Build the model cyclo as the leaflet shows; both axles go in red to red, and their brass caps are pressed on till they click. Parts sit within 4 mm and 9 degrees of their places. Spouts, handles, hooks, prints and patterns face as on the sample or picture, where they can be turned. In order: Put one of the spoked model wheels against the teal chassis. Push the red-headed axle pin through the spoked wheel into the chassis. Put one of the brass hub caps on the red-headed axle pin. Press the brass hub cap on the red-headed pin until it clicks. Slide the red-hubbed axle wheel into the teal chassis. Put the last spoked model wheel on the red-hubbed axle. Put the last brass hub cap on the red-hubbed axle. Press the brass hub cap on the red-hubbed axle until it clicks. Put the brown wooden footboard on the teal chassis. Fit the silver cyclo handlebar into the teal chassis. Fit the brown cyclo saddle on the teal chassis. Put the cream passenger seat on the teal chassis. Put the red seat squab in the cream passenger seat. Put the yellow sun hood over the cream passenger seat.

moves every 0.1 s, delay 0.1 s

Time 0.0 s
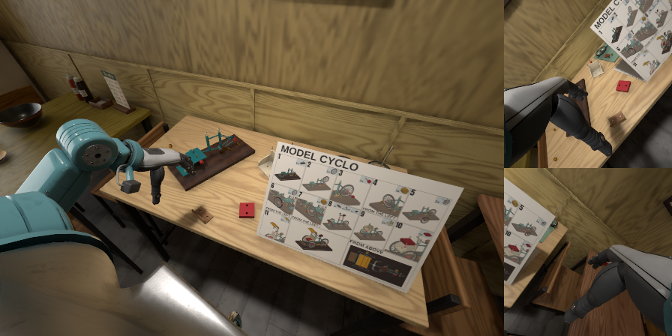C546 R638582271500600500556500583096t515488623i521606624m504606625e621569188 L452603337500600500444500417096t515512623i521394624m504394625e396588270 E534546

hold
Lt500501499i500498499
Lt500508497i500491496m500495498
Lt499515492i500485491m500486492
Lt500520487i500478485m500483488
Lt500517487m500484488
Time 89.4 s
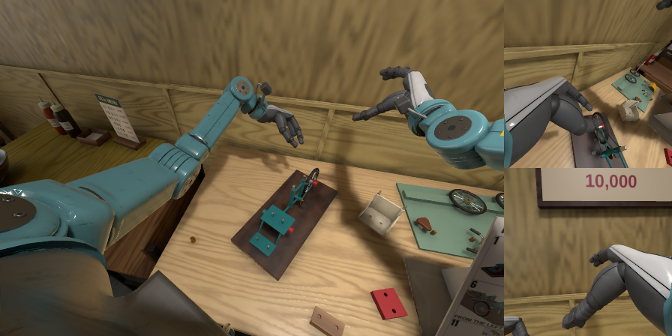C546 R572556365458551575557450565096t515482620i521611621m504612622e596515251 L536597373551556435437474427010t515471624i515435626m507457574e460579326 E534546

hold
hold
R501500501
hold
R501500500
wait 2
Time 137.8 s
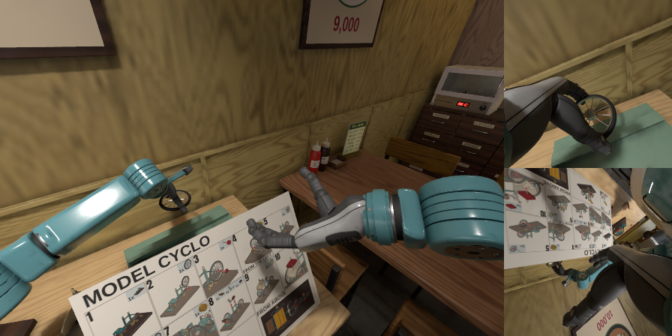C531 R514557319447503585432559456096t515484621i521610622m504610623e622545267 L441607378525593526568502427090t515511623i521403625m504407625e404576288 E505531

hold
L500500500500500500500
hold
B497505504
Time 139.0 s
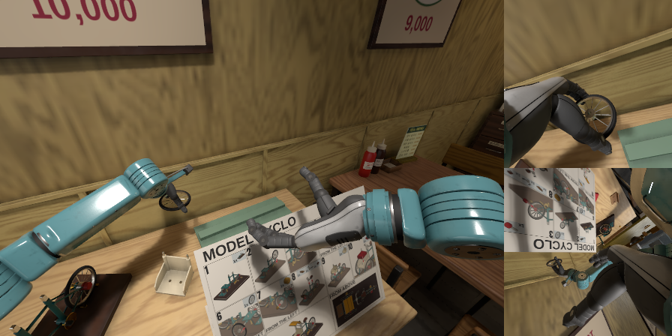C531 R514557319447503585433559456096t515484621i521610622m504610623e627544266 L441607378524594526568502427090t515511623i521403625m504407625e409576291 E505531

B467551542
B470548539
B473542534
B478535528
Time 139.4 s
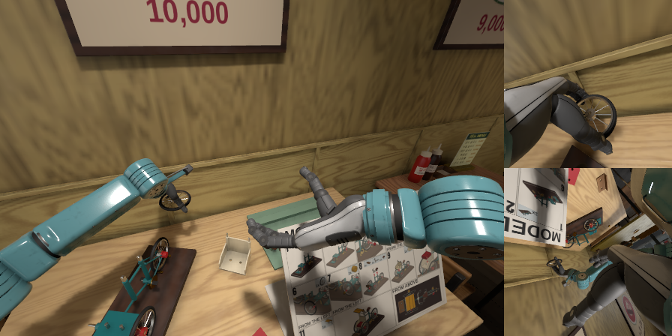C531 R515557319447503585433559456096t515484621i521610622m504610623e626545266 L441607378524594526568502427090t516511623i521404625m504407625e408576290 E505531

B483527522
Lt500479504 B490517514
B496507506
hold
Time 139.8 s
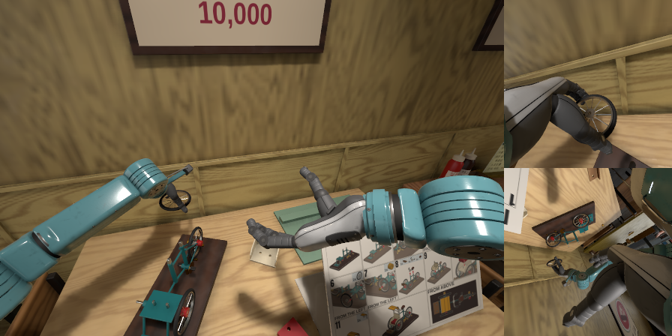C531 R515557319447503585433559456096t515484621i521610622m504610623e624545267 L441607378525593526568502427090t516511623i521404625m504407625e406576288 E505531

hold
L500500500
hold
hold
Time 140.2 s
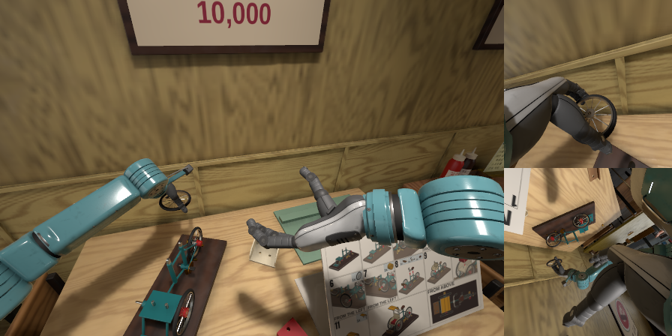C531 R514557319447503585432559456096t515484621i521610622m504610623e622545267 L441607378524594526568502427090t516511623i521404625m504407625e404576288 E505531

Lt500480504
hold
hold
E507503
E530512
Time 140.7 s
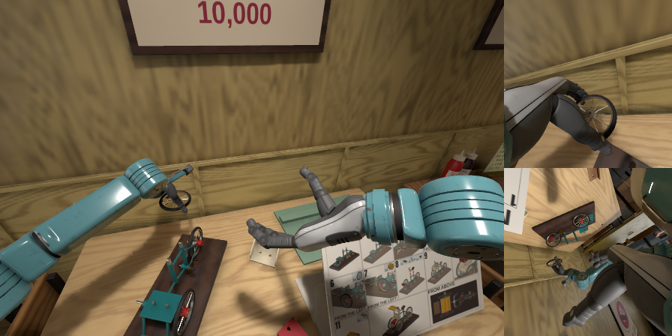C531 R515557319447503585432559456096t515484621i521610622m504610623e622545267 L441607378524594526568502427090t515511623i521404625m504408625e404576288 E505532

E562526
E589538
E601543
E591539
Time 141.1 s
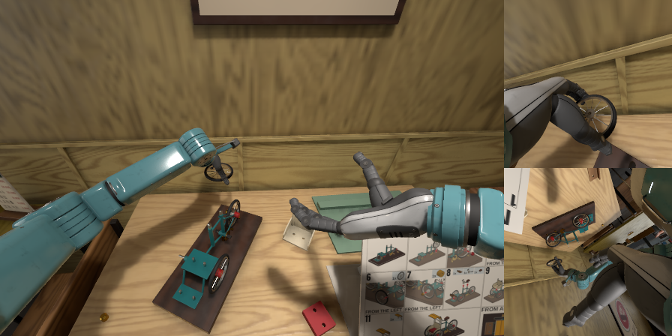C538 R539555313471503596423559475096t515484621i521610622m504610623e629542234 L484605390530594518546502411090t515511623i521404625m504408625e424573313 E520538

E562527
hold
hold
hold
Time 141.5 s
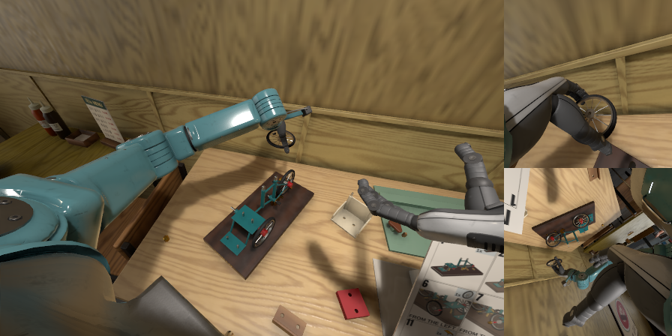C545 R560552302498503600419559497096t515484621i521610622m504610623e626539202 L527602390534594510521502402090t515511623i521404625m504408625e449571332 E536545

hold
hold
hold
L498500498497498501500
L496499496494496501500
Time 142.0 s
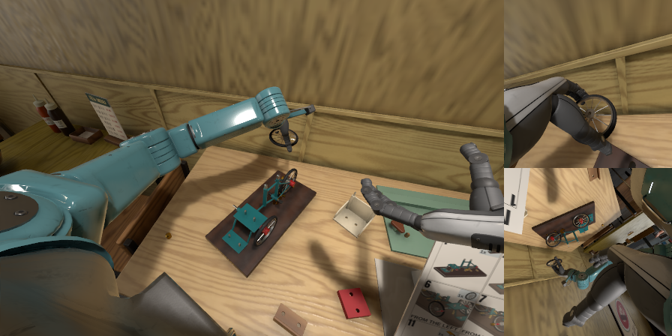C545 R560552302499503600419559497096t515484621i521610622m504610623e625539201 L528602390534594509521502402090t515511623i521404625m504408625e450570332 E536545

L494498494490493502500
L491498491487491503500t499480504i499521501
L490498490485490503500
L489498490485489503500
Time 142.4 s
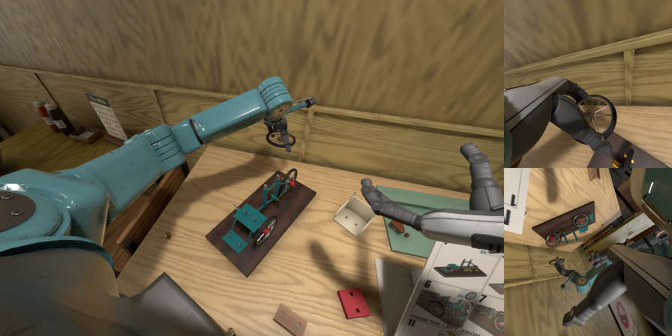C545 R560552302499503600419559497096t515484621i521610622m504610623e625539201 L525602386530595497532487406090t515512623i521404625m504408625e453569333 E536545

L489498490485489503500
L489499489485488504500
L488500489484488504500
L488499490485488503500t502480504
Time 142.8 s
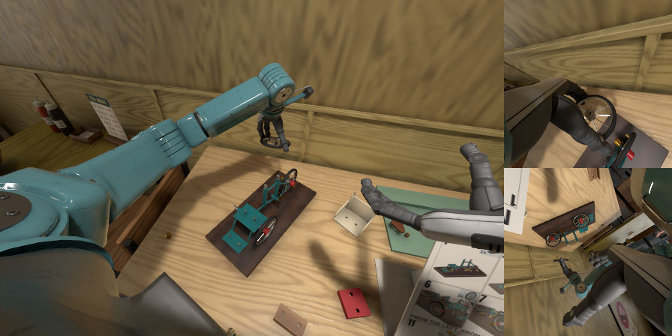C545 R560552302499503600419559497096t515484621i521610622m504610623e625539201 L520601381528594481548469418090t514512623i521404625m504408625e457567334 E536545

L488500490485488503500e504493502
L488501490485488502500e501489504
L487501490485487502500e497487505
L486501489486487503500e495487504
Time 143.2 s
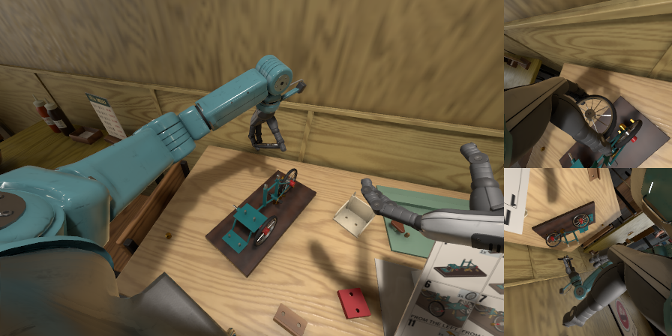C545 R560552302499503600419559497096t515484621i521610622m504610623e625539201 L515601376530589466562455436090t515512623i521404625m504408625e459564335 E536545

L486502489486487502500e495488504
L487503489486487502500e494489503
L486504489485487502500e492491502
L486504489486487501500e491492503
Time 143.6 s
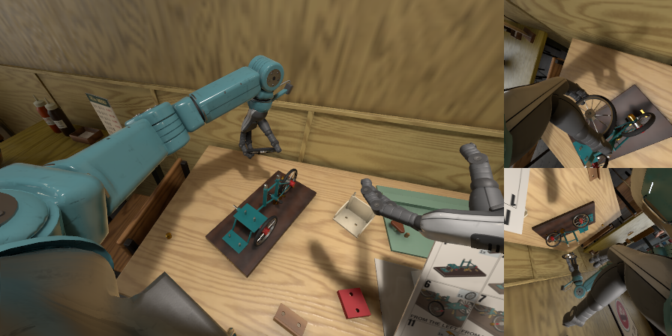C545 R561552302499503600419559497096t515484621i521610622m504610623e626539201 L509602371535582454574446460090t515512623i521404625m504408625e456559336 E536545

L486505488486487501500e488494501
L485506487486487501500e488495501
L485507487486487500500e486496501
L485509487486486500500e484497500
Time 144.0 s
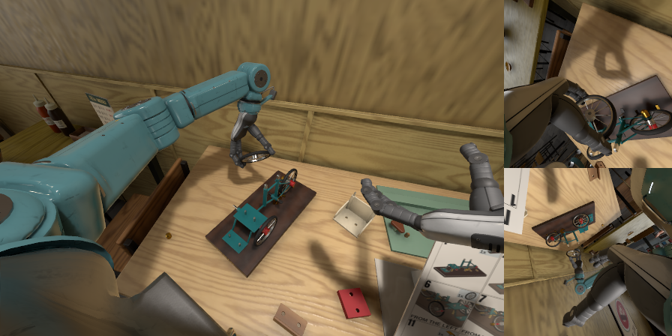C545 R560552302499503600419559497096t515484621i521610622m504610623e625540201 L504604365544572446580442488090t515512623i521404625m504408625e452557337 E536545

L485510487486486500500e483499499
L485511486486486499500e482500498
L485513485487486498500e480506497
L485515484487487498500e479510494
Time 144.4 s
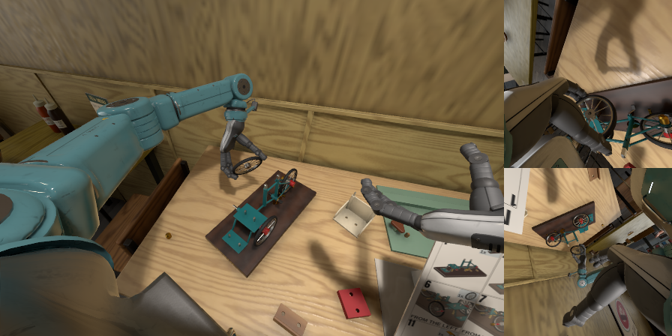C545 R560552302499503600419559497096t515484621i521610622m504610623e625540201 L498608359556560443579441517090t515512623i521404625m504408625e444556337 E536545

L484518483486487498500e479513493
L485519482486487497500e478513491
L485522481486486497500
L484524480487487497500
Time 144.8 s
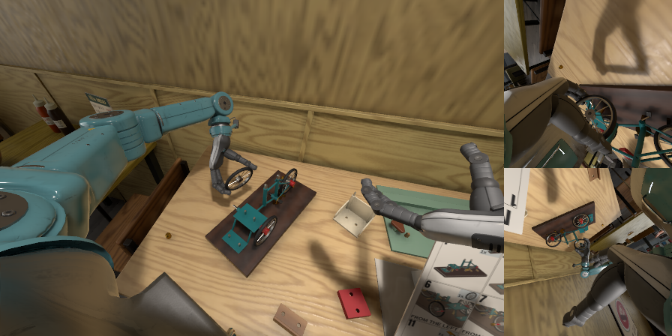C545 R560552302499503600419559497096t515484621i521610622m504610623e625539201 L492615352570546445571444543090t515512623i521404625m504408625e435561334 E536545

L485526480487488496500
L487526480488489495500
L490522484491491496500
L493515489494494498500
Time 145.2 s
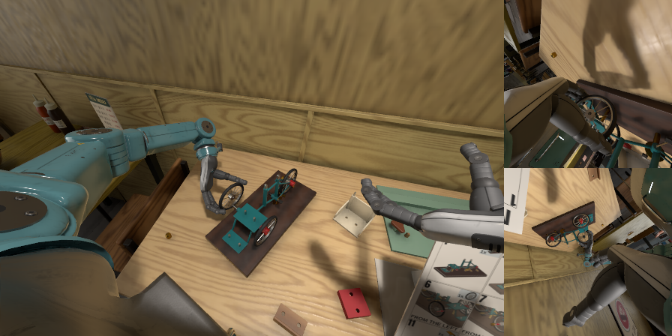C545 R560552302499503600419559497096t515484621i521610622m504610623e625539201 L486626344581532451558451564090t515512623i521404625m504408625e427567329 E536545

L496507495
hold
hold
L501500500500500500500
hold
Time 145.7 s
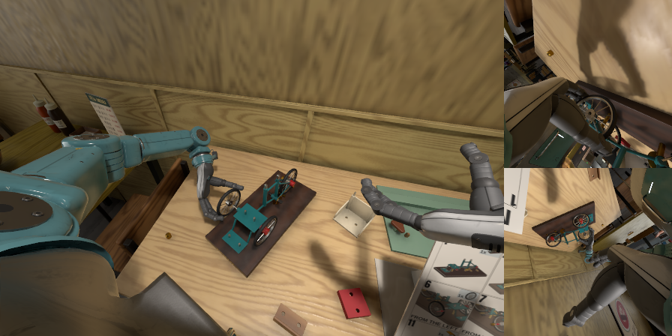C545 R560552302499503600419559497096t515484621i521610622m504610623e625539201 L485628342583529453555452568090t515512623i521404625m504408625e424569327 E536545

L502500499502500502500
L503499498503501503500
L504499497503501503500
L504500496
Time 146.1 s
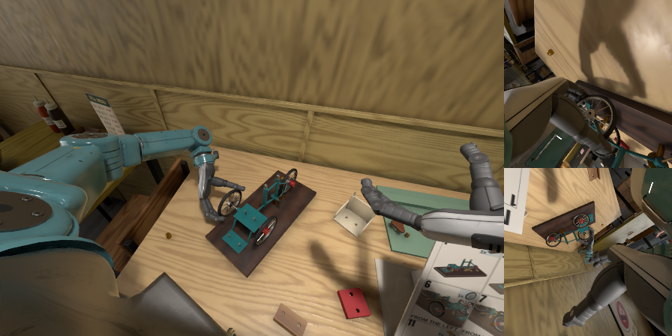C545 R560552302499503600419559497096t515484621i521610622m504610623e625539201 L486628341582533453557452567090t515512623i521404625m504408625e424568327 E536545

L504500496
L504500496
L504500497
L503500497
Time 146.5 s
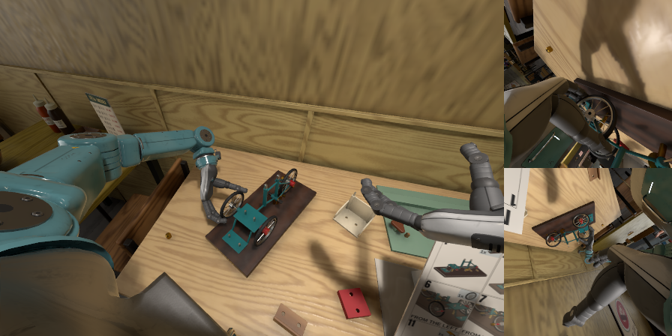C545 R560552302499503600419559497096t515484621i521610622m504610623e625539201 L488628340582534454558452566090t515512623i521404625m504408625e423568327 E536545

hold
hold
hold
L503500498
L505500496
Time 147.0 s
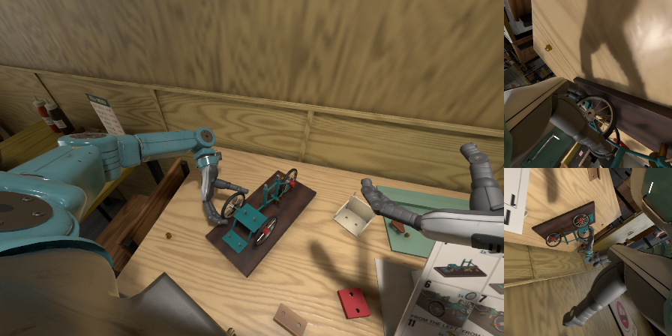C545 R560552302499503600419559497096t515484621i521610622m504610623e625539201 L488628339582534454558452566090t515512623i521404625m504408625e423568327 E536545

L506500495
L505499496
L503500497
L501500499
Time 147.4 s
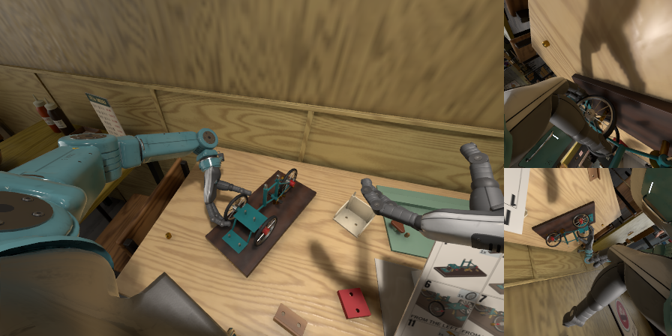C545 R560552302499503600419559497096t515484621i521610622m504610623e625539201 L491628337582534453558452566090t515512623i521404625m504408625e423569327 E536545

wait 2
L501499501t501490503i499510501m500502500
L502498502t500501500i500501500m500501500
L502499502i500499500m500499500
Lt500502499i500499500m500498500
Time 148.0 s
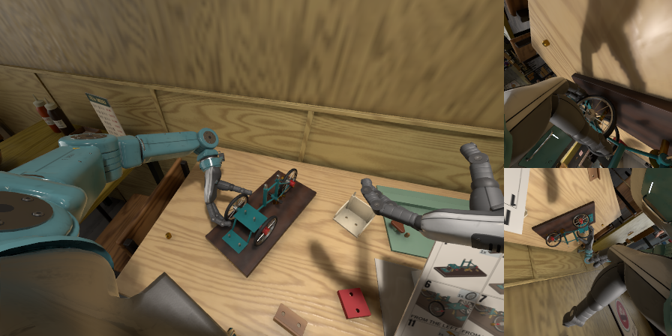C545 R560552302499503600419559497096t515484621i521610622m504610623e625539201 L491628337582534453558452566092t515513623i521403625m504408625e424569327 E536545

Li500499500m500498500
Lt500504498i500499501m500498500
Lt500508496i500490499m500488500
Lt500506497i500489497m501482498
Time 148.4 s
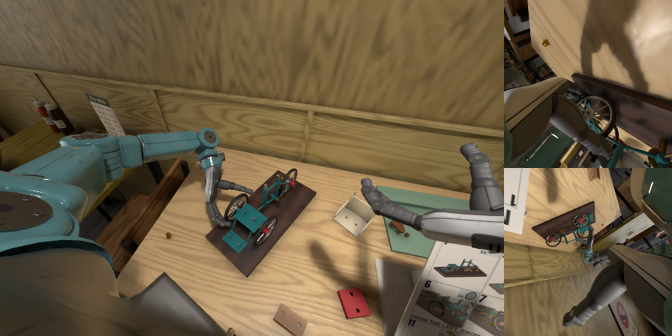C545 R560552302499503600419559497096t515484621i521610622m504610623e625539201 L491628338582534454558452566096t515515622i521400625m504404625e424569327 E536545

Lt500501499i500490497m501485498
L499500501t502497501i500497499m500495498
L495499504t502496502i500501501m500501500
L490499507t502496502i500503501m500503500
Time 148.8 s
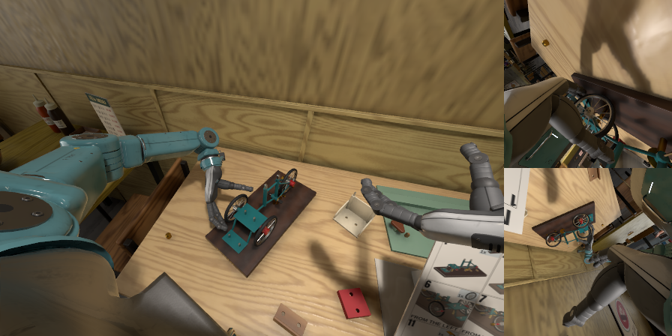C545 R560552302499503600419559497096t515484621i521610622m504610623e625539201 L491628338582534454558452566096t516519619i521388622m504388624e424569327 E536545

L484499511
L481499513t498498501m500501500
L481499512t498499500
L485499510
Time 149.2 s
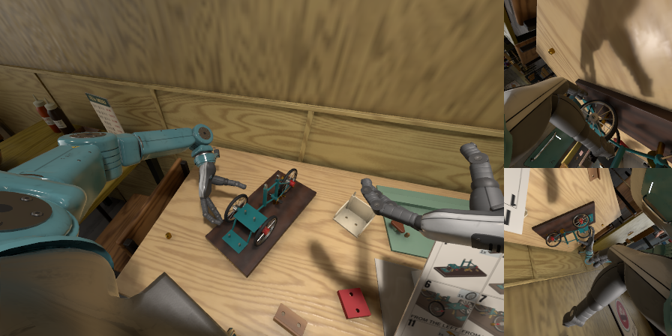C545 R560552302499503600419559497096t515484621i521610622m504610623e625539201 L485627342582534454557452566096t517515621i521395624m504391624e423568327 E536545

L492499506
L497500502
hold
hold
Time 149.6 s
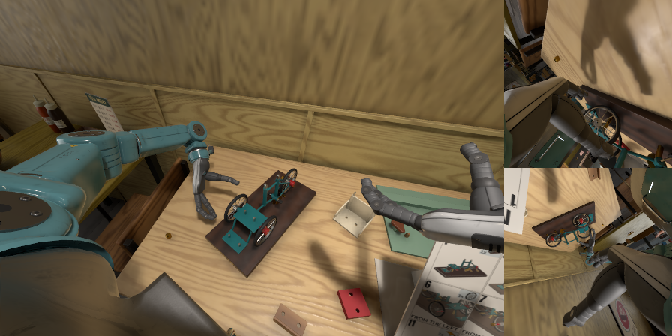C545 R560552302499503600419559497096t515484621i521610622m504610623e625539201 L481627345582534454558452566096t516515621i521395624m504391624e423567327 E536545

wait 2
Lm500501500
Lt500500501i499497499m500515500
Lt500499501i497498499m500547488
Lt500497501i495499499m501560465
Lt500497501m502545456
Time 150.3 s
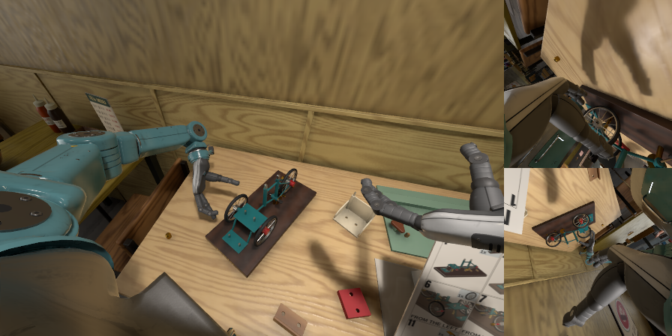C545 R560552302499503600419559497096t515484621i521610622m504610623e625539201 L481627345582534454558452566091t515515622i519394624m504423619e423567327 E536545

Lm502521464
Li499500500
Lm500502493
Lm500501497
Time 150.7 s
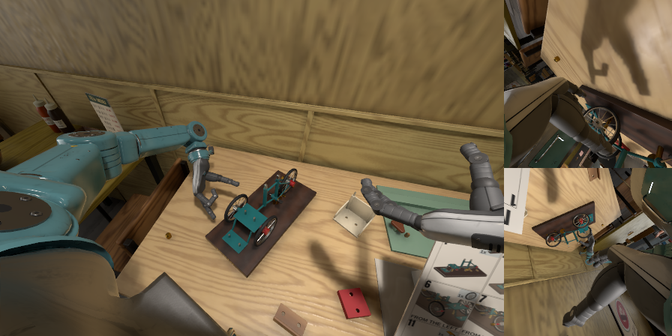C545 R560552302499503600419559497096t515484621i521610622m504610623e625539201 L481627345582534454558452566072t515513623i516394623m506456577e423567327 E536545

hold
hold
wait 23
L499498500500502502500t500489502i500511502
L497497500499505505500t500484502i500516502
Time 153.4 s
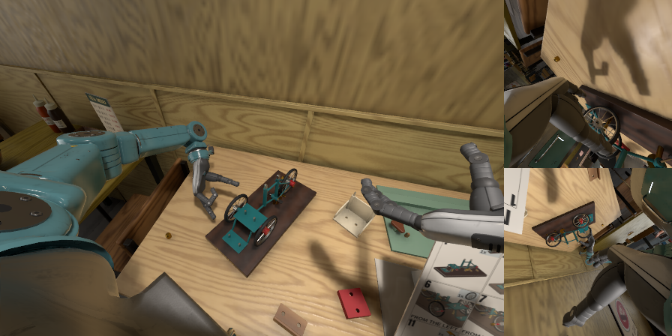C545 R560552302499503600419559497096t515484621i521610622m504610623e625539201 L481627345582534453558452566072t515512623i516394624m506457575e423567327 E536545

L496495500498508508500t500484501i500516501
L494494500498510510500t500488500i500512500
L493493499498512511500t499490500i499511500
L491493499499513512500t499487500i499512500e516491509
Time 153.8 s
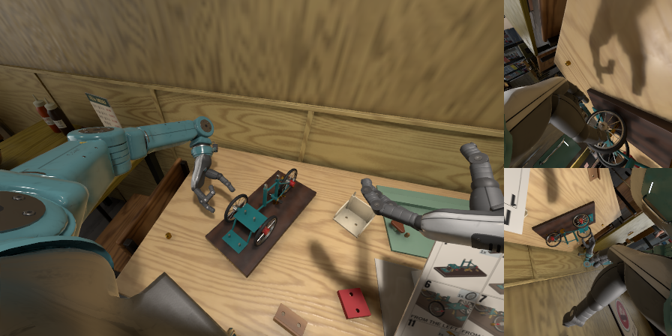C545 R560552302499503600419559497096t515484621i521610622m504610623e625539201 L478625344570542443571462559044t516494625i516414625m506457575e428567329 E536545

L490493498499514512500t500487500i500512500e515487510
L489492498500514512500t500490500i500512500e513482510
L487493497500514512500t500491500i500505500e511480509
L485494496501514511500t500502500e507480507
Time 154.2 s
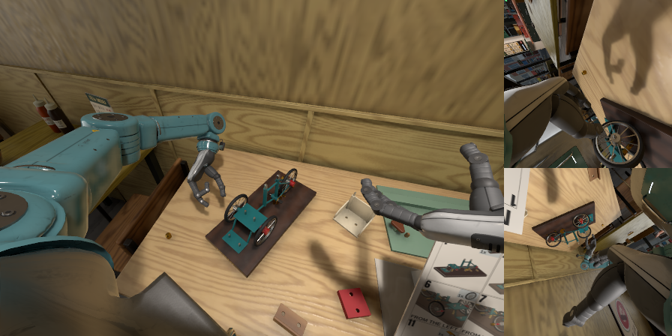C545 R560552302499503600419559497096t515484621i521610622m504610623e625540201 L473622343549553431587476543023t515481625i515428626m506457575e434562333 E536545

L482496493502514511500t501496499i501507499m500500499e502483505
L479497491504514511500t500499500i500503500e495485502
L476500489506514510500t500495499i500504499e489484500
L472504485508513509500t501488498i501510498m500500498e482484498
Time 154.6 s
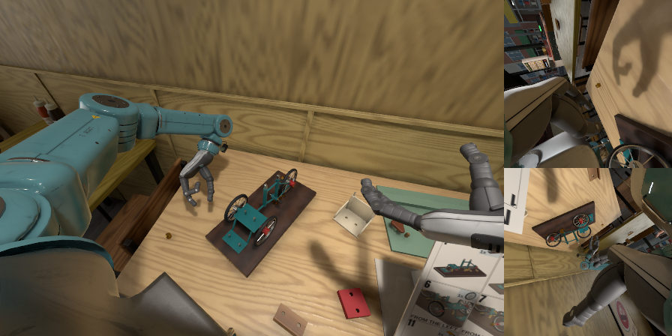C545 R560552302499503600419559497096t515484621i521610622m504610623e625540201 L464621340525562425597489524018t515478624i515432625m506457574e434554335 E536545

L467510480510511508500t500499500i500501500m500500501e474487494
L465515477512509507500t500495499i500504499m500500499
L466519476512507505500t499504501i499494501m500500502
L470520477511504503500
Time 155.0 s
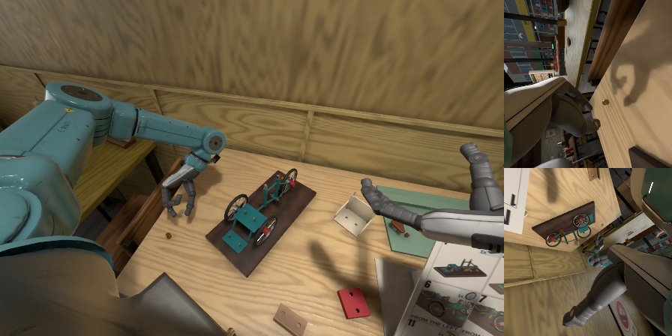C545 R560552302498503600419559497096t515484621i521610622m504610623e626539201 L449626332507575434600498508010t515472623i516436624m506457573e424549333 E536545

L478516482509502502500
L486511488506501501500
L493506494t500501500i500499500
hold
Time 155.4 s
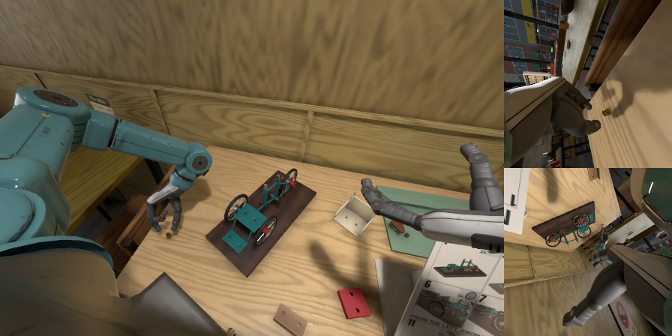C545 R560552302499503600419559497096t515484621i521610622m504610623e625539201 L441633325503582443600500504015t515475624i515432625m506457575e415549328 E536545

hold
hold
L501507501
L501515501
L501519500
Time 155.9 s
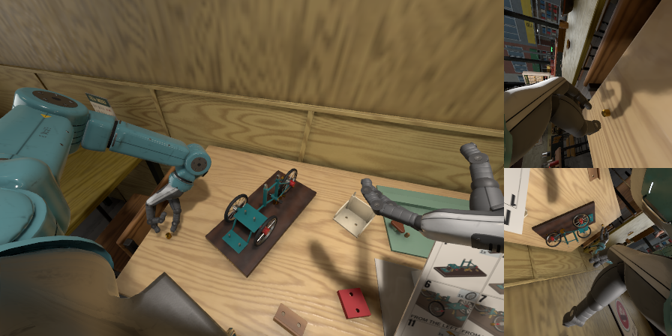C545 R560552302499503600419559497096t515484621i521610622m504610623e625539201 L441634325503582443600500505016t515475624i515431625m506457575e415549328 E536545

L501516500
L500510500
hold
hold
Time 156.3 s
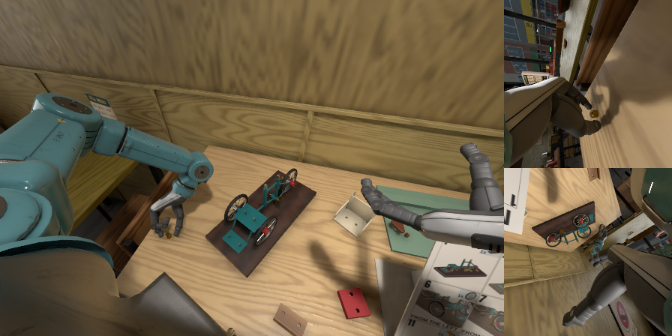C545 R560552302499503600419559497096t515484621i521610622m504610623e625539201 L441641325503582442600500505016t515475624i515431625m506457575e418552330 E536545

Lt500498500i500502500
Lt500495500i500504500
hold
Lt500496500i500504500
Lt500496500i500504500
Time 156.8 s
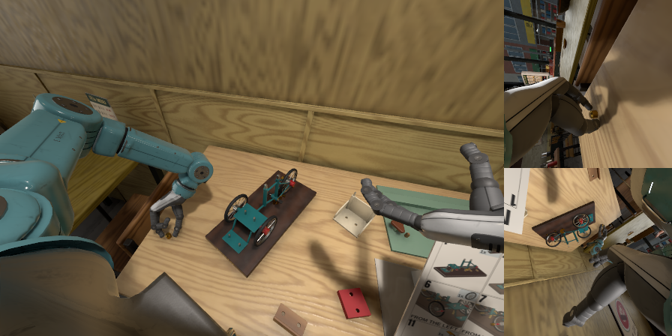C545 R560552302499503600419559497096t515484621i521610622m504610623e625539201 L441641325503582443600500504011t515471624i515434625m506457575e418552329 E536545

Li500504500
Lt500497500i500504500
Lt500496500i500504500
Li500505500
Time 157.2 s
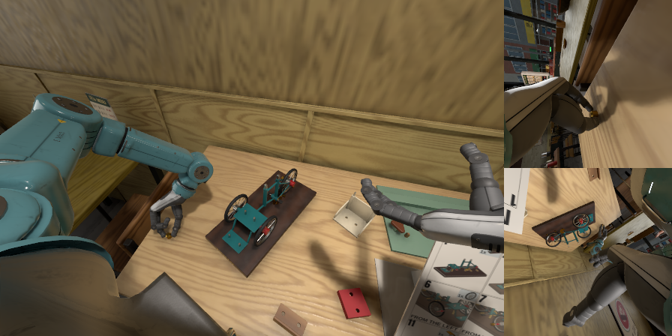C545 R560552302499503600419559497096t515484621i521610622m504610623e625539201 L441641325503582443600500504005t515468624i516438625m506457575e418552329 E536545

Lt500498499i500503499m500500499
Lt501492497i502509497m500500497
Lt502486495i503513495
L501499500t502485495i503513495m500500497
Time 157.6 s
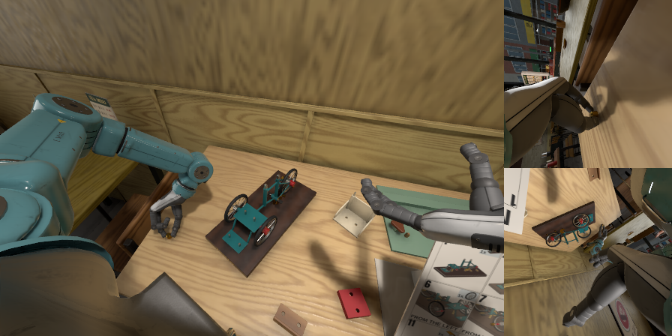C545 R560552302499503600419559497096t515484621i521610622m504610623e625539201 L441641325503582443600500504003t515467624i516441625m506457574e418552329 E536545

L501492500t502485495i502514495m500500497
L500484500m500500497
L499481500m500500497
L500483500500500501500m500500497
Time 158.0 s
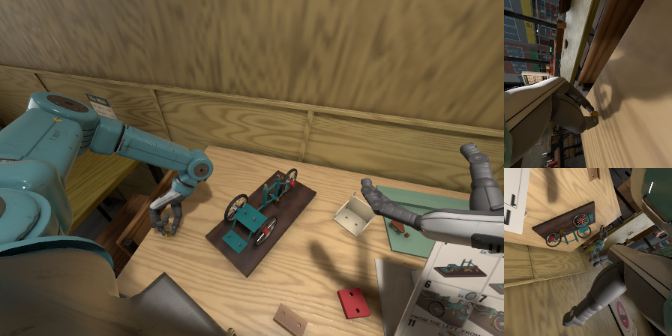C545 R560552302499503600419559497096t515484621i521610622m504610623e625539201 L441637325503582443600500504002t515466624i517441625m506457570e417551329 E536545

L500490500
Lm500500497
hold
Lm500500497
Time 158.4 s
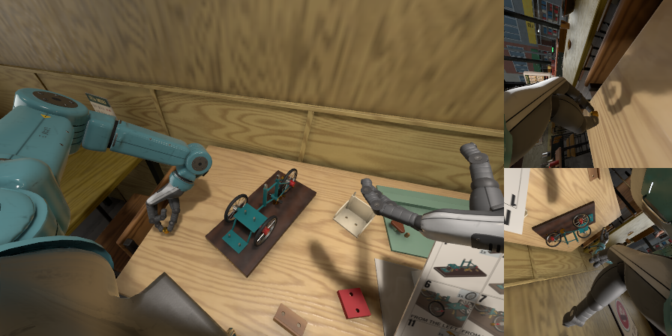C545 R560552302499503600419559497096t515484621i521610622m504610623e625539201 L441633325502582443600501504002t515466624i517441625m506456566e415549328 E536545

R500501500t500502502i500497502m500497502 L501500500
R497508502501499497500t500507503i500492503m500491502 L503499502499501497500
R493517504502498494500t500511503i500487503m500488501 L506497503498503493500m500499499
R488526506504496491500t500512502i500488502m500488500 L510495506496505489500
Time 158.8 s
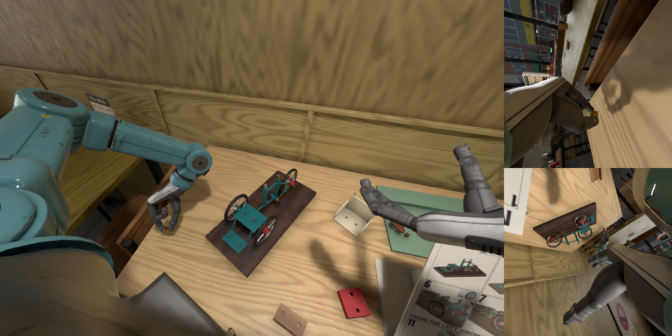C545 R560554302498502600421561497096t515488623i521605624m504605625e625540202 L442632326504581442600498503002t515466624i517441625m507456564e415549328 E536545

R485532506505495489500i500491500m500488500 L513495507495506486500e499494500
R484533506505494486500t500502500i500490500m500487500 L515495508494506484500
R483531506505493485500t500503500i500488500m500488500 L516495508494506483500
R483527505505493485500t500508500i500488500m500488500 L516495509494507483500
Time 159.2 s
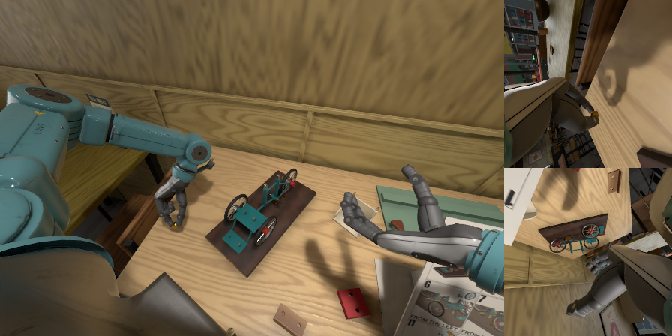C545 R553567305490496599434575496078t515497624i521590625m504589625e624548208 L448630328515575435597477496002t515466624i517441625m507456563e414547328 E536545

R483524503505492485500t500513500i500488500m500488500 L516496509494507483500
R484520502505492485500t500512500i500488500m500488500 L517496508494507483500
R485516501505492485500t500512500i500488500m500488500 L517497508494506483500
R485514500504491486500t500512500i500488500m500488500 L516498509494506483500
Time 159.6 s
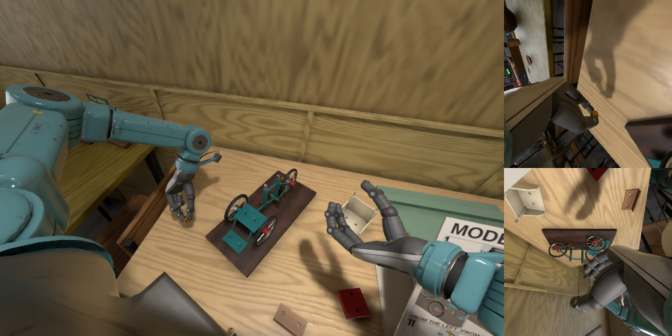C545 R546577306477492597452588496050t515510624i521575625m504574625e621553215 L456628332525563427587453489002t515466624i517441625m507456563e414547328 E536545

R485513500504490486500t500511500i500488500m500488500 L517498509494507483500
R485512499504490486500t500511500i500488500m500489500 L517499508494507483500
R485513500503490486500t500510500i500494500m500495500 L517500508495507482500
R484517501503489487500t500511500i500495500m500496500 L517500508494507482500t503486496m500499499
